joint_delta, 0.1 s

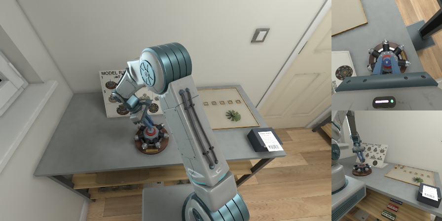R joints -25 38 11 101 -27 67 157, 470 183 149, -12 -46 -88, -96 27 0, 21. Torso joints 517. Base. Head -5 48. Camera 2 144 767, 67 -6 -74, -9 -100 0

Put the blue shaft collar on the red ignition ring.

R500504498502499494501490 B500500500
